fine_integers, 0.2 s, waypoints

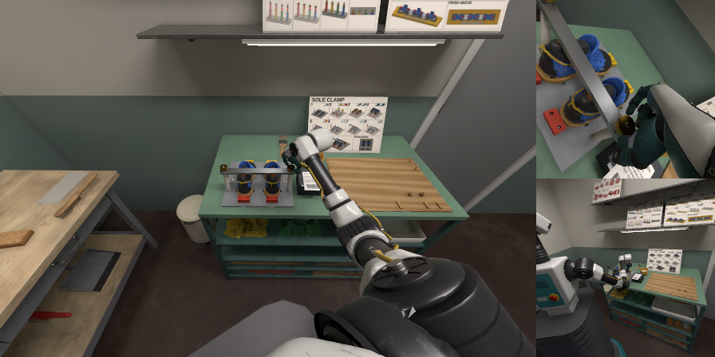R 545 -433 152, 0 1 -100, 100 0 0, 20, tips 16 23 107, 19 71 108, 7 45 69, -10 41 62, -22 41 56. Base. Head -30 45. Camera 62 -45 710, 61 -35 -71, -50 -87 0
54460,-43338,15181,-22219,-22110,-36,1997,1570,2275,10663,1897,7090,10786,659,4453,6915,-1011,4063,6203,-2191,4114,5582,0,0,0,-5242,7845

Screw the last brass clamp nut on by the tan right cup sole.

54491,-43441,15147,-22230,-22093,-39,1664,285,2532,10666,3020,6775,10787,662,4453,6837,-1020,4110,6169,-2147,4119,5543,-9,-16,-5,-5223,7844
